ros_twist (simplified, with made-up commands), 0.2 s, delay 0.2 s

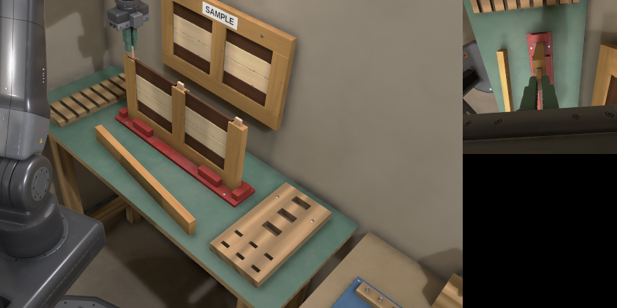R 614 69 281, 0 0 -100, 95 -33 -1, 7. Base. Camera -413 -644 973, 70 25 -66, 40 -91 8

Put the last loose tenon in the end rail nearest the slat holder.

twist: {linear: {x: 0.004, y: -0.003, z: -0.053}, angular: {x: 0.00, y: 0.00, z: 0.00}}
gripper: {position: 0.000}
cmd_vel: {linear: {x: 0.000, y: 0.000}, angular: {z: 0.00}}
